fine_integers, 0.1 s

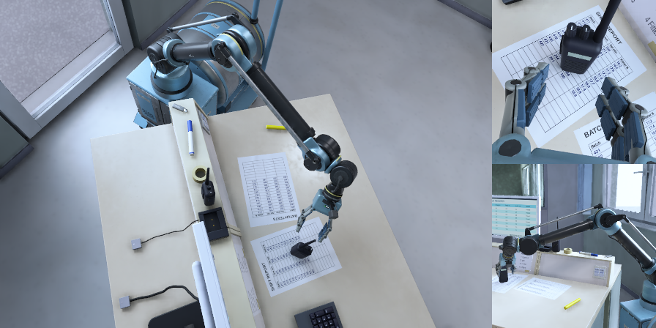R 586 889 822, 61 9 -78, 15 -99 0, 74. Camera 1008 709 1983, -40 -12 -91, -53 84 12
58630,88862,82221,-29134,-2260,-10151,7443

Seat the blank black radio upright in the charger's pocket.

58510,88325,82432,-29102,-2385,-10124,6239
